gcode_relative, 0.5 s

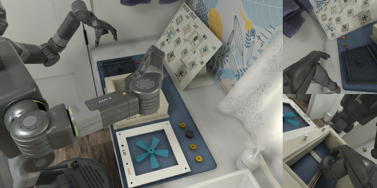R 447 -65 45, 0 0 -100, -99 14 0, 43, tips 14 18 124, 24 76 125, 6 75 125, -9 41 58, -21 40 52. L 504 273 147, 0 0 -100, -100 0 0, 96, tips 15 12 123, 24 -105 124, 6 -106 125, -10 -40 66, -22 -39 60. Base. Camera 38 -630 822, 42 53 -74, 80 -61 2

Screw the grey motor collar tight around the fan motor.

T1 G91 G1 X-0.2 Y-0.9 Z-0.3 A-0.2 B-0.4 C-55.3 S28.4
T1 M100 (thumb) 1.2 -0.6 -0.1
T1 M100 (ring) -1.0 0.8 -0.4
T1 M100 (little) -0.6 1.7 -1.6
T2 G91 G1 X-0.1 Y-0.4 Z0.2
